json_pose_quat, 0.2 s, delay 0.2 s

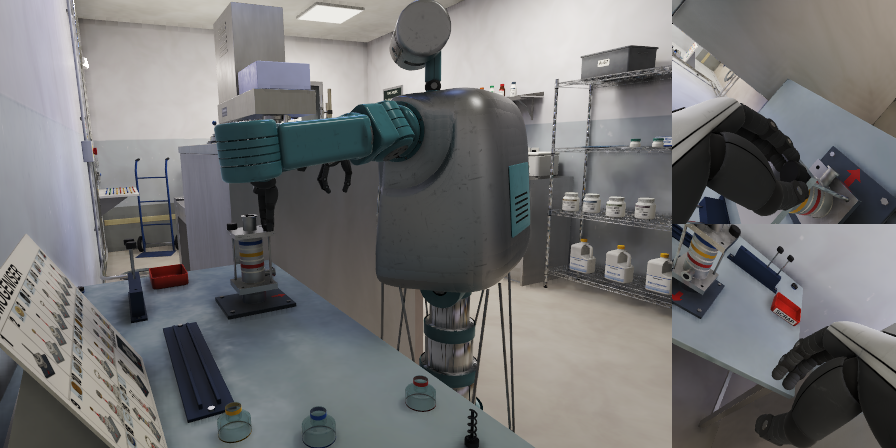R 421 -129 258, 0 0 -100, 71 71 0, 38, tips 14 20 124, 24 73 125, 7 73 125. L 370 240 208, 0 1 -100, -77 64 1, 20, tips 15 -29 124, 24 -63 125, 7 -65 125. Base. Camera -372 1018 393, 56 -81 -18, -82 -57 -3
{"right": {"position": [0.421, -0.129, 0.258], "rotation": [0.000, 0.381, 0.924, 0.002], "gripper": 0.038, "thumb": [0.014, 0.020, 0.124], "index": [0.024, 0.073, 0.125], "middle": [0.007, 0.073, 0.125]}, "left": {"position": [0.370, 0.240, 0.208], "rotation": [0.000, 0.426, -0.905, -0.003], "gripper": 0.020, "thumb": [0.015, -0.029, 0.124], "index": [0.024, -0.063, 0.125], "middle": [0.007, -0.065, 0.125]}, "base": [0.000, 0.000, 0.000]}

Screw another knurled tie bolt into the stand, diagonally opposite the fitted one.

{"right": {"position": [0.421, -0.128, 0.258], "thumb": [0.015, 0.020, 0.124]}, "left": {"rotation": [-0.001, 0.047, -0.999, -0.003], "gripper": 0.002, "thumb": [0.018, -0.055, 0.115], "index": [0.022, -0.050, 0.121], "middle": [0.006, -0.052, 0.120]}}
